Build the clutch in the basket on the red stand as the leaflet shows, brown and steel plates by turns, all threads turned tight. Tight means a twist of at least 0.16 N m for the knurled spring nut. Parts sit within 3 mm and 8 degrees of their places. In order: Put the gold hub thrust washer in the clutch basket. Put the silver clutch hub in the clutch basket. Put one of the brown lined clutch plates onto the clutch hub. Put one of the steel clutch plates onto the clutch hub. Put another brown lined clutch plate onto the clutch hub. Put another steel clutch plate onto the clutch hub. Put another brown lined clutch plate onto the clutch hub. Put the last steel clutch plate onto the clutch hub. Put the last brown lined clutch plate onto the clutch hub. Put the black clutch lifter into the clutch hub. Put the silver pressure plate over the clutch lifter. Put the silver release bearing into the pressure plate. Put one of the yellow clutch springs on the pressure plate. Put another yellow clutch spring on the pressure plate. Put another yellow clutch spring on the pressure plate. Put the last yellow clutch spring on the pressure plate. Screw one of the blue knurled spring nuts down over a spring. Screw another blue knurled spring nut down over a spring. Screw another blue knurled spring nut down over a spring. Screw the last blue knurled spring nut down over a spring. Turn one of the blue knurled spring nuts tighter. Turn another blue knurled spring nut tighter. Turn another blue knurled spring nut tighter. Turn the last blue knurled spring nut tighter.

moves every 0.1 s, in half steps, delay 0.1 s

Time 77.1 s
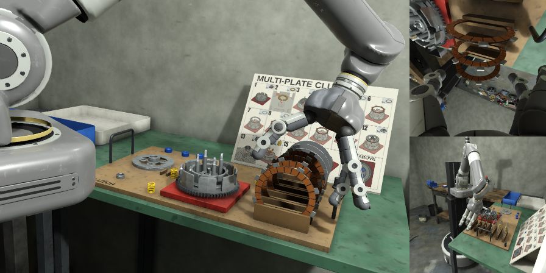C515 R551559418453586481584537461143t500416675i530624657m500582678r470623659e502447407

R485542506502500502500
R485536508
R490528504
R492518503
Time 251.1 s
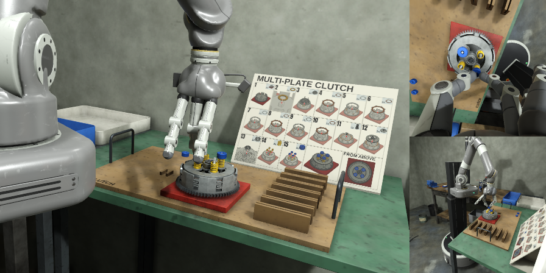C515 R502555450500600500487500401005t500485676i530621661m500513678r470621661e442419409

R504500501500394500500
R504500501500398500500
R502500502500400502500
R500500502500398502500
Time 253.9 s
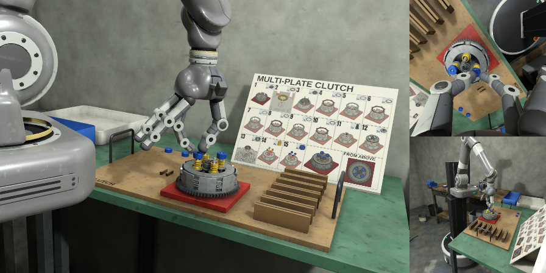C515 R502555450500600500408500461005t500485675i530624657m500513678r470624657e457417396

Rt500504500m500496500
hold
Rm500495500
Rt500505500m500495500
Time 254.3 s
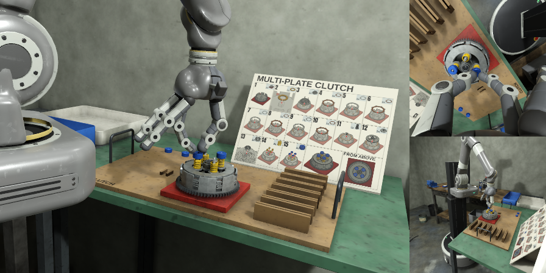C515 R502555451500600500408500461000t500487676i530624657m500510678r470624657e457417396

R500502500500510500500t500501499m500498499
R500502500500546500500t500505498i500496503m500493496r500496503
R498502502500582502500t500508496i500493506m500487493r500493506
R498502502500598502500t500509496i500492506m500486493r500492506
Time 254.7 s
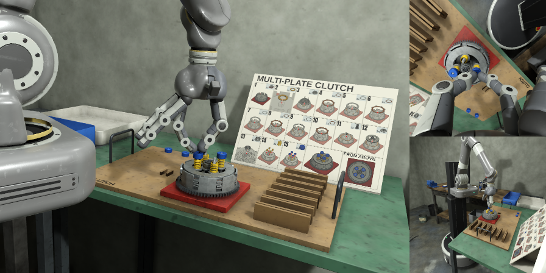C515 R502555451501600500401501483000t500487676i530622659m500510678r470622659e457417396

R500502502498600500500i500492506r500492506
R500502502498600500500i500492506r500492506
R500502502500602500500i500492505r500492505
R500502502502604500500i500492505r500492505
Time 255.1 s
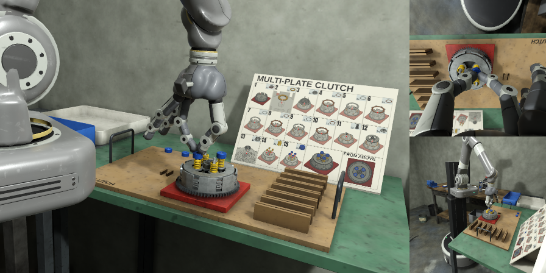C515 R502555451501600500424501564000t500487676i530612667m500510678r470612667e455417398

R500502502500602500500i500492505r500492505
R500502500500602502500i500492505r500492505
R502502500500602502500i500492504r500492504
R502502500500602500500i500492504r500492504e488502514
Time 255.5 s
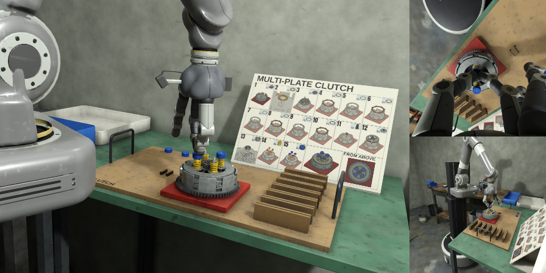C515 R502555452500600500482500598000t500487676i530603672m500509678r470604672e454418399

R500502500500602500500i500493504r500493504
R500502500500602500500
R502502500500602500500
R500502500500602500500
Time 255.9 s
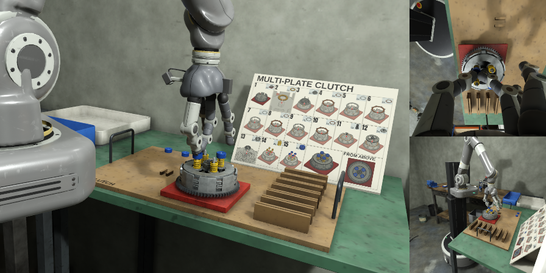C515 R503556451500600500556500583000t500487676i530596676m500509678r470596676e452418402

R500502498502602500500
R500502498502602500500
R500502498500602500500
R500502500500602500500
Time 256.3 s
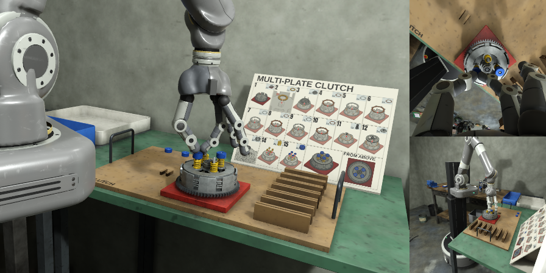C515 R503556451500600500598500519000t500487676i530595676m500509678r470595676e450418403

R498502500500602500500
R498502498500602500500
R498502500500602500500
R498502500500602500500
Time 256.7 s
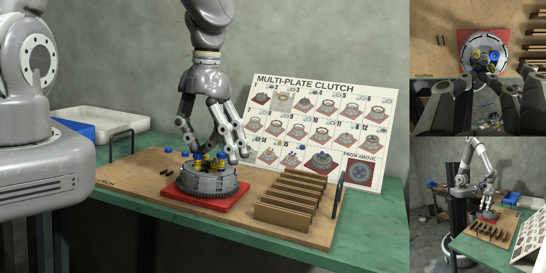C515 R503556450500600500583500444000t500487676i530595676m500510678r470595676e448418405

R498502500502602500500e480502517
R498502500500602500500
R498502500500606500500
R498502502500608498500
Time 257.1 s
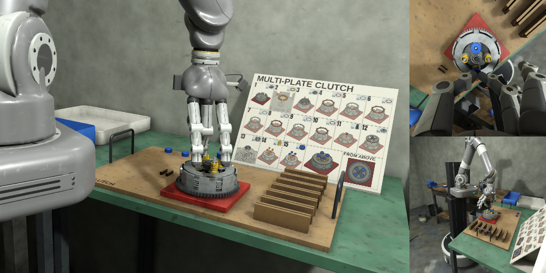C515 R502556450499600500519500402000t500487676i530595676m500510678r470595676e444419408

R498502502500606498500
R498502502500608500500
R498500502500610500500
R500500502500582500500
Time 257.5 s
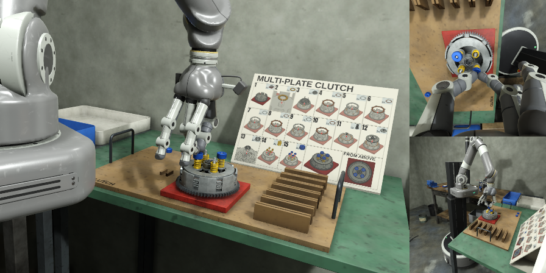C515 R502556450500600500440500420000t500487676i530595676m500510678r470595676e439420412

R500500500500536500500
hold
hold
Rm500486494
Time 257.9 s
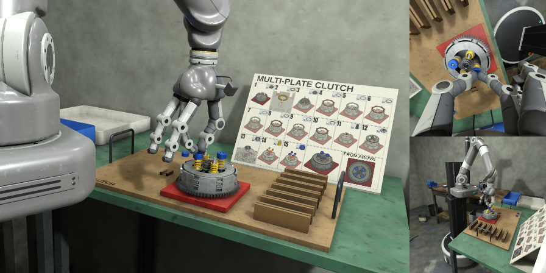C515 R501556450500600500421500438000t500487676i530595676m500510678r470595676e436421415

R502498500500492500500t500506498i500508496m500491496r500508496
R502496498500452500500t500500499i500520488m500499499r500520488
R502498498500410500500t500497500i500521487m500503500r500521487
R504498497500394500500i500516489m500504500r500516489
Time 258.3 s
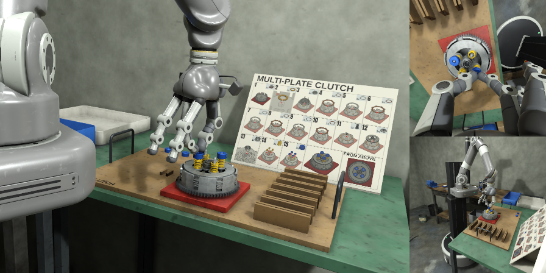C515 R502556450500600500439500421000t500487676i530607670m500510678r470607670e438421414

R504500499500392500500t500497501i500513490m500504501r500513490
R502500500500392500500t500498500i500509492r500509492
R502500500500394500500t500499500
R502500500500396500500
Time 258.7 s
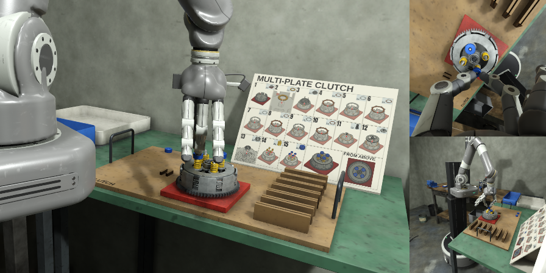C515 R502555450500600500517500402006t500484676i530622658m500513678r470622658e443419409

R502500502500398500500
R503500504500398500500i500500501r500500501
R502500502500398500500
R502500502500398500500i500500501r500500501
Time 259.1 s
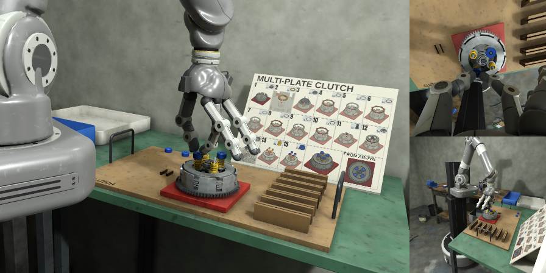C515 R503555450500600500582500443006t500484676i530625656m500514678r470625656e447418406

R500500502500398500500
R501500504500400500500
R501498504500400500500
R498498502500398502500i500501499
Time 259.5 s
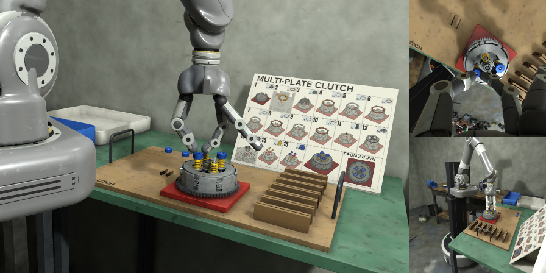C515 R503555451501600500598499518006t500484676i530624658m500514678r470624658e450418403

R498500500498398500500r500501499
R498502502500400500500
R498500502500400500500
R498500500500398500500
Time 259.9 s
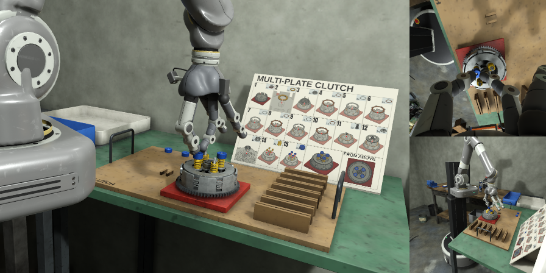C515 R503555452500600500558500582006t500484676i530623658m500514678r470623658e452418402

R496500501500398500500r500502498
R496500501500398500500
R498500498498400500500e502500498
R498500498498400500500
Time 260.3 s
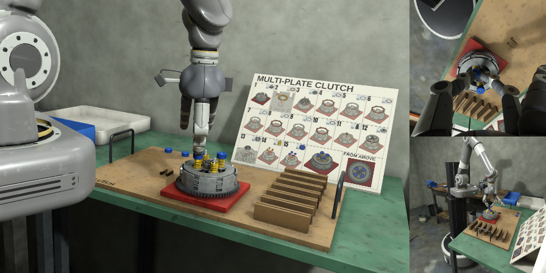C515 R502555452500600500483500599006t500484676i530623658m500514678r470623659e454417400

R498500500500398500500
R500500498500398500500
R497500496500398500500
R497500496500400500500
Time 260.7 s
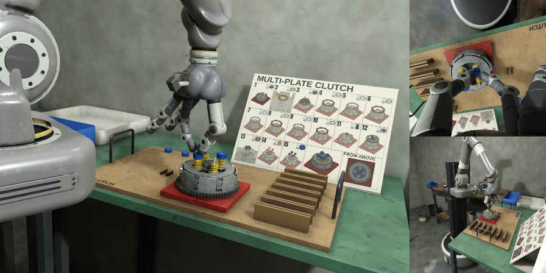C515 R502555451500600500413500550006t500484676i530623658m500514678r470623659e455417398

R499500496500400500500
R500502498500398500500
R500502498500398500500
R500502498500426500500
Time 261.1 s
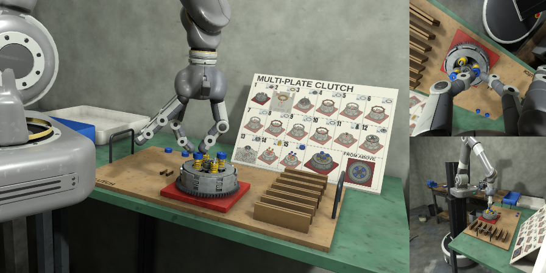C515 R501556451500600500403500474006t500484676i530623658m500514678r470623659e457417396

R500502498500468500500
hold
hold
Rt500504501m500495500r500502498
hold
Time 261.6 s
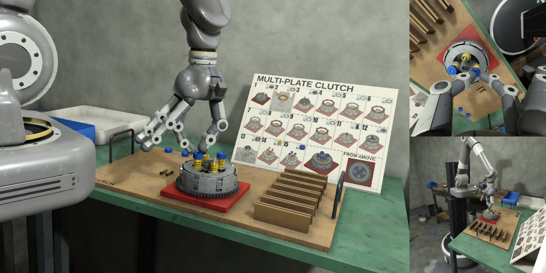C515 R501556450501600500408501461005t500485676i530623658m500513678r470623659e457417396

Rt500505500m500494500
Rt500501499m500498499
R500504500500510502500t500504498i500500499m500493497r500501499
R500504502500546502500t500507497i500497503m500489495r500498502
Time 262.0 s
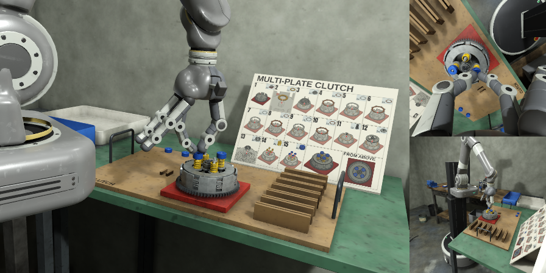C515 R502555450501600500408501462000t500487676i530623658m500509678r470622659e457417395

R498502502498580500500t500510496i500493506m500485493r500494505
R498502502498598500500i500492506r500492507
R500502502500602500500i500491507r500491506
R500502502500602500500i500493505r500493505
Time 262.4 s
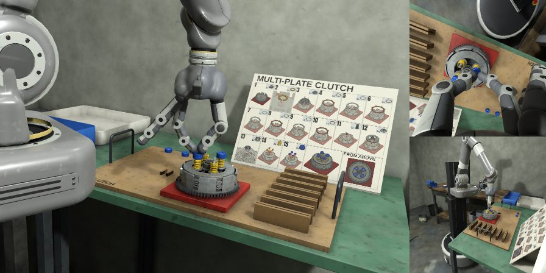C515 R502556451501600500405501530000t500487676i530614666m500509678r470613667e456417397

R500502502500604500500i500493505r500493505
R500502502500604502500i500496503r500492505
R502502502500602502500i500496502r500495503
R502502502500602500500i500499500r500499500e488502514
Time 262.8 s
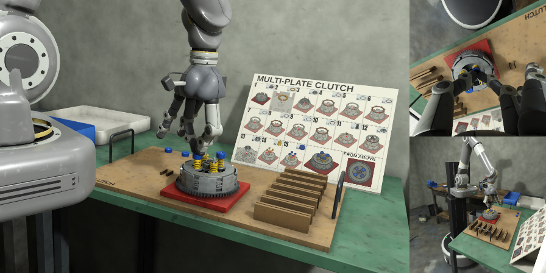C515 R502556452500600500454500589000t500487676i530608670m500509678r470604672e455418399

R502502500500602500500r500498501
R500502500500602500500r500496502
R502502500500604500500
R502502500500602500500
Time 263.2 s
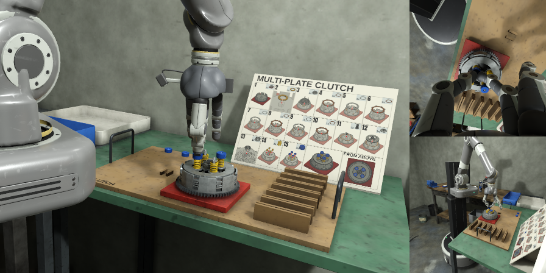C515 R503556452500600500521500598000t500487676i530602674m500509678r470602673e453418401

R500502500500602500500r500497501
R500502498502602500500
R500502498502602500500r500497501
R500502498500602500500r500496502
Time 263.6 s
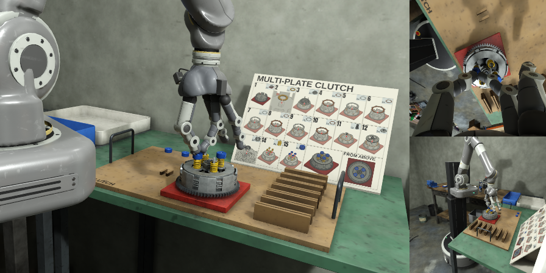C515 R503556451500600500584500555000t500487676i530602674m500509678r470599675e451418403

R500502500500602500500
R500502500500602500500
R500502498500602500500
R498502498500602500500e484502515
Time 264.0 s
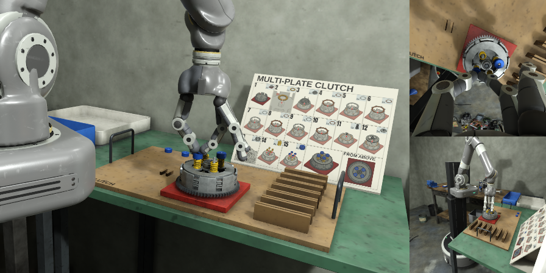C515 R503556450500600499596500471000t500487676i530602674m500509678r470595676e449418405

R498502500502604500500
R498502500500604500500
R498502500500606500500
R498502500500606500500
